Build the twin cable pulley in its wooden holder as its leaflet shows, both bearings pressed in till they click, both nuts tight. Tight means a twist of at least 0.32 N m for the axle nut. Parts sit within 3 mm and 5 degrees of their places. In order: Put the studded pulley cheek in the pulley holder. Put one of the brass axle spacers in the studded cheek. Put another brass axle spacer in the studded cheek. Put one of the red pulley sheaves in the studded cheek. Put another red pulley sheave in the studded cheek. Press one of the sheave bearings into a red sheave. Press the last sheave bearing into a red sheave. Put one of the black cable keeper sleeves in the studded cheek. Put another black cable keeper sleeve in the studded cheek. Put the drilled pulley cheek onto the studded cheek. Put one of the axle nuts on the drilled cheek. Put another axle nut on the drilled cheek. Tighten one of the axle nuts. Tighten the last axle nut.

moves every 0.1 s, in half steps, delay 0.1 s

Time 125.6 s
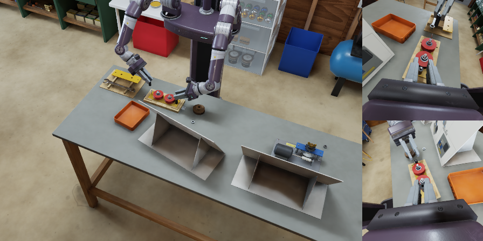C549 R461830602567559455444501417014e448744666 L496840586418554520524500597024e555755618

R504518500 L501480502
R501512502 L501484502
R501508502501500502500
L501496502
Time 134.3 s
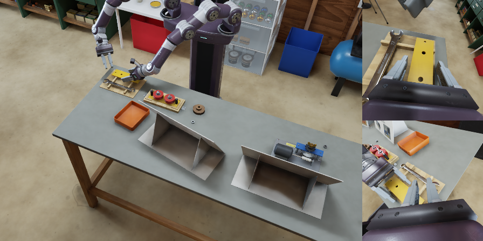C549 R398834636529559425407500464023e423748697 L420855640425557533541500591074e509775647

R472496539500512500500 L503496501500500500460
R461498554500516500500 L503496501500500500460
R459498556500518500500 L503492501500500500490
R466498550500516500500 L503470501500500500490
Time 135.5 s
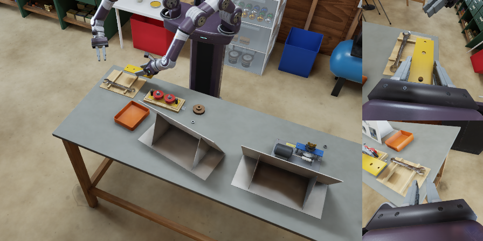C549 R385834653515559421402500481023e420748708 L445835629425558533540500592056e522751641

L612486451
L612496453
L612502453
L603506456
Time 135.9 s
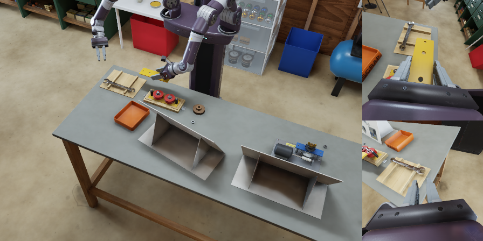C549 R385834653515559421402500481023e420748709 L468833619425557533540500591056e535745634

L592506460
L575506471
L560502477
L543500484501500502500
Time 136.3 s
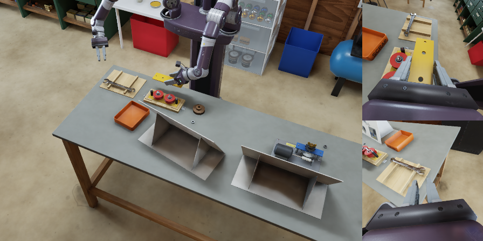C549 R385834653515559421402500481023e420748709 L486835611425557533540500591056e546745628

L530500489
L516500496
hold
hold
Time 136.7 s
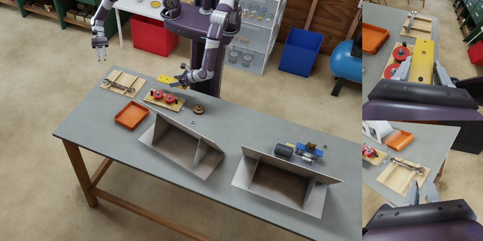C549 R385834653515559421402500481023e420748709 L491835609425557534541500591056e550745626

hold
L504496500
L504496500
L501496497
L487500482
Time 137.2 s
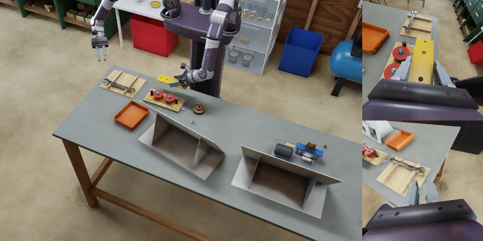C549 R385834653515559421402500481023e420748709 L491835609425557534541500591056e550745626

L471504464
L459506449
L457506444
L462506452
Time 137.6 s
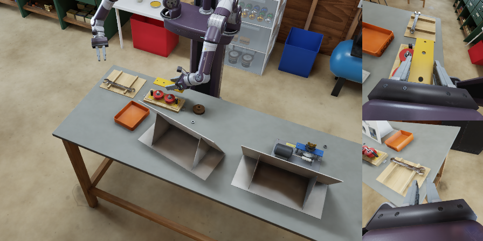C549 R385834653515559421402500481023e420748709 L485837602425557534541499591056e546751623

L473506463
L487510482499498503500
L497512493
L502510499
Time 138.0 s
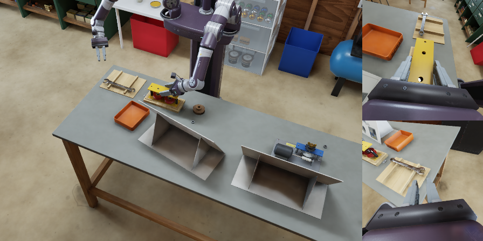C549 R385834653515559421402500481023e420748709 L479839594425557534541499591056e543758619

L504508500
hold
hold
L503496501
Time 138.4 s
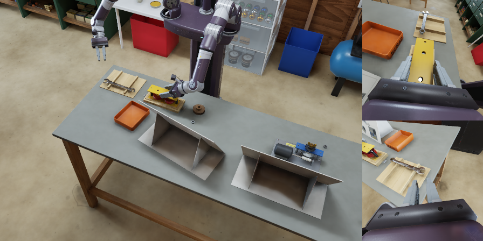C549 R385834653515559421402500481023e420748709 L478842594425557534540500591056e543760619

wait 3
L503498501
L503502501
L503504501
L503506501
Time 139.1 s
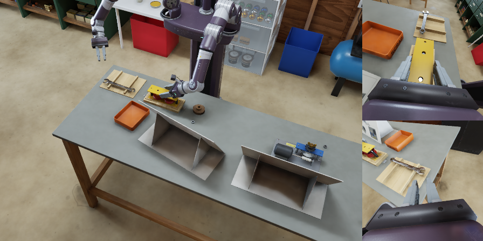C549 R385834653515559421402500481023e420748709 L478842594425557533540500591056e543760619

L503506501
L503508501
L504508500
L505508502
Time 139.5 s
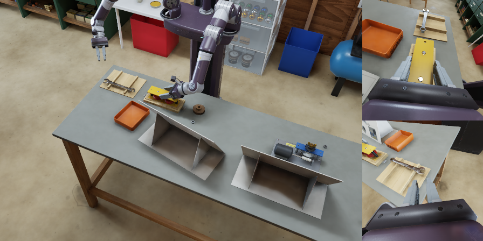C549 R385834653515559421402500481023e420748709 L478844594425557534540500591056e543762618

L503506501
L503504501
hold
hold
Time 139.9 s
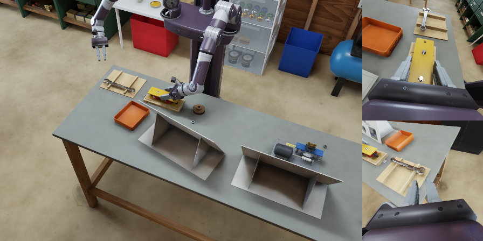C549 R385834653515559421402500481023e420748709 L478846594425557533540500591056e543764618

hold
L502498499
hold
hold
hold
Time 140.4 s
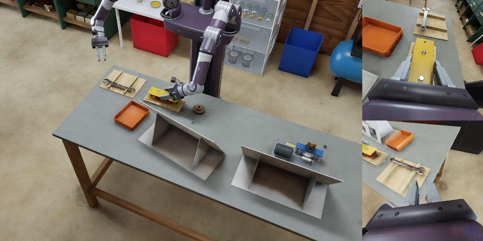C549 R385834653515559421402500481023e420748708 L478846593425557534541500591056e542764618

L503496501
hold
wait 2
L503498501500500500510
L503498501500500500508
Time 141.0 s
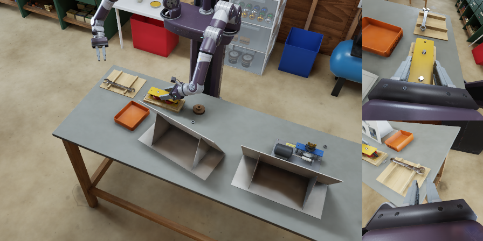C549 R385834653515559421402500481023e420748709 L478846593425557534540500591056e543764618

hold
hold
L503492501
L503470501
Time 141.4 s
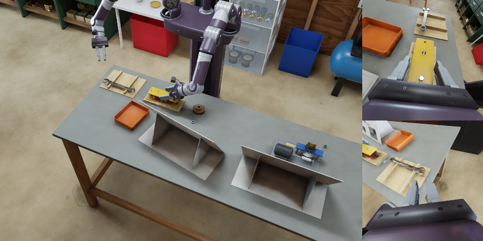C549 R385834653515559421402500481023e420748709 L478846593425557534540500591064e542764618

L511452500498496501500
L541452495498486501500
L575464484500474500500
L604484475501462502500
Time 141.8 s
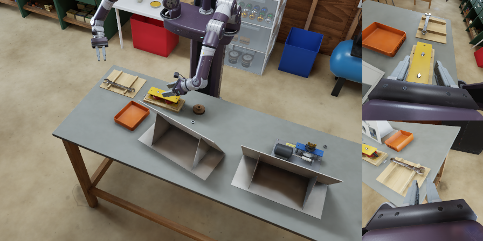C549 R385834653515559421402500481023e420748709 L484837592422557527534501594064e545755620

L623498468501456502500
L629504468500454500500
L629506468500454500500
L630506469500454500500
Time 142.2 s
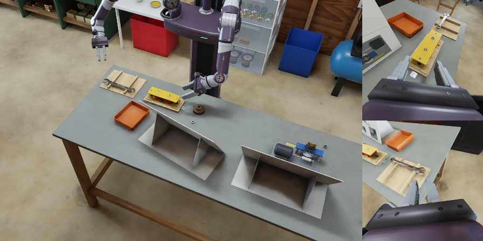C549 R385834653515559421402500481023e420748709 L509836586417556501502501600064e561747623

L633506468502452499500
L633506468502452499500
L633506468500452500500
L635506467500452500500
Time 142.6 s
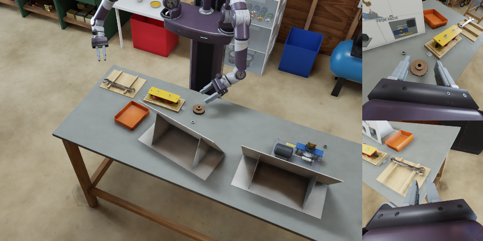C549 R385834653515559421402500481023e420748709 L537837579422556472467501594064e577744627

L635506467500452500500
L636506469500452500500
L639506470499450498500
L639506470499450498500
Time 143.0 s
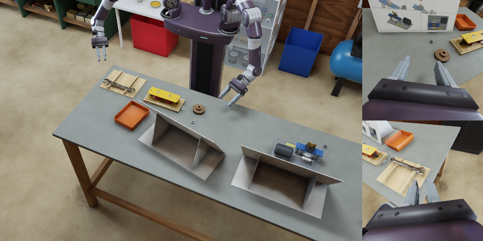C549 R385834653515559421402500481023e420748708 L565838572435555447437500577064e590745631

L637506471500452500500
L639506472500452500500
L641504471500450500500
L642504473500450500500
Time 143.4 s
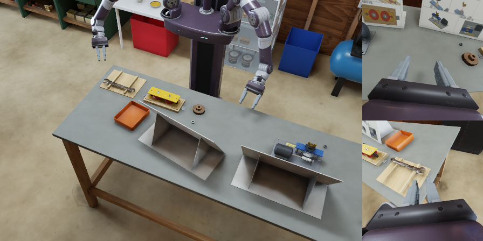C549 R385834653515559421402500481023e420748708 L594840566457555428414500551064e601747635

L638504475497452499500
L631504478499454498500
L621502481500456500500
L601500485500464500500
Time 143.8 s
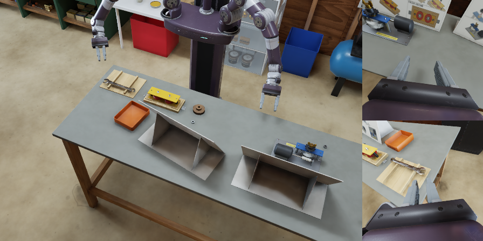C549 R385834653515559421402500481023e420748708 L622841561483555418402500520064e608750637

L581502488499470498500
L561502492499478498500
L541500495500484500500
L521498498
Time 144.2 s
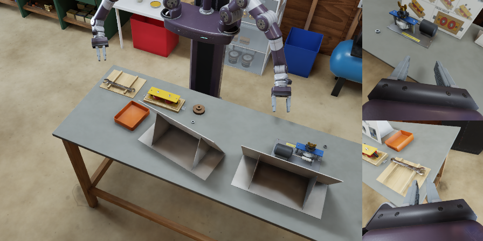C549 R385834653515559421402500481023e420748708 L637842559499555416400500502064e612753637

hold
hold
hold
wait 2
L499500503
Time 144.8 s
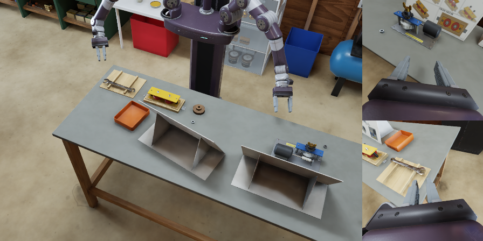C549 R385834653515559421402500481023e420748708 L639841558501555416400500499064e612753637

hold
hold
hold
B500504500
B500514500
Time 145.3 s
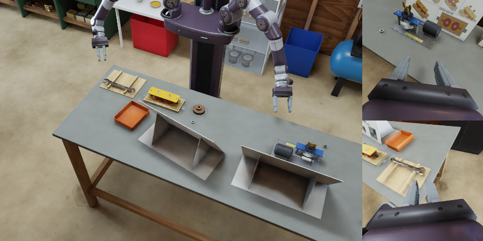C549 R385834653515559421402500481023e420748708 L639842559501555416400500499064e612753637

B499528500
B499541501
B498551501
B498559501
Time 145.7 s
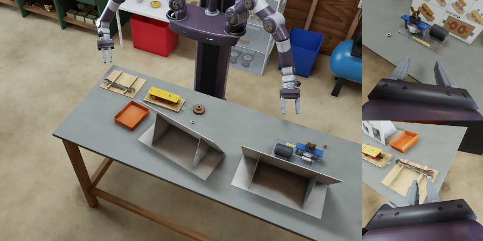C549 R397834647515559421402500481023e430748704 L651841554501554416400500499064e622754633

B498562501
B499560501
B499557501
B499549501
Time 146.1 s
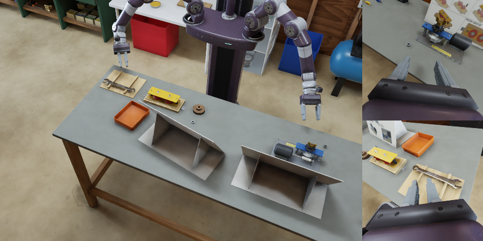C549 R422834637515559421402500481023e453748694 L676842544501555416400500499064e646753623

B498538501
B499526500
B500512500
hold
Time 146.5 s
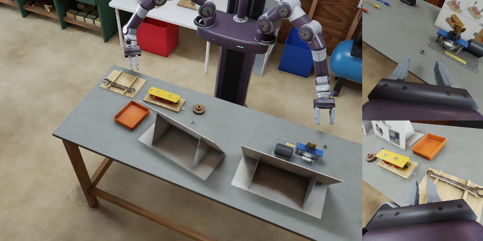C549 R436833631515559421402499480023e469748687 L690842538501555416400500499064e662753617

hold
hold
hold
hold
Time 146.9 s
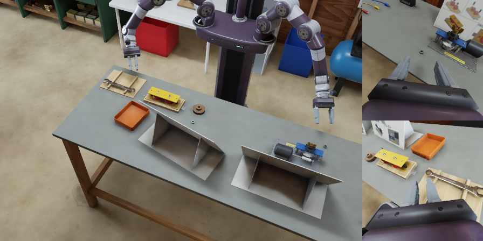C549 R435834631516559421402500480023e470748687 L689841539501555416400500499064e662753617

hold
hold
hold
L500510477500500500474
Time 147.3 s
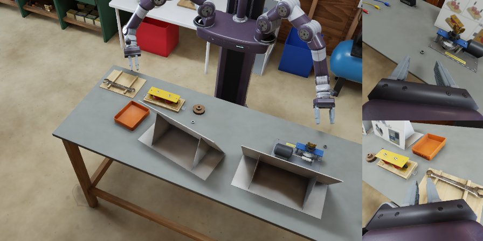C549 R435834631516559421402500480023e470748687 L690842538501555416400500498064e662753617

L501526448
L499538425
L500542416
L499540425
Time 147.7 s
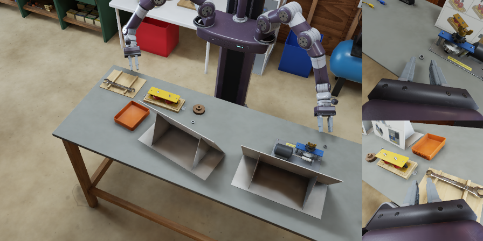C549 R435834631516559421402500480023e470748687 L690848526501555416400500499038e662761611

L500534444
L500526466
L500520483
L500514489
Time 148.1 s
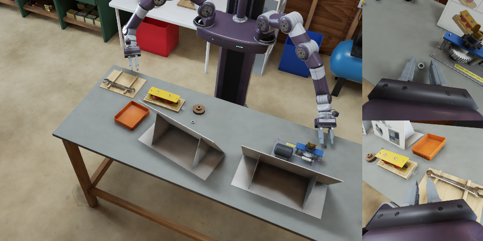C549 R436834631516559421402500480023e470748687 L690855515501555416400500499038e662773604

L500510494
L501506497
hold
hold
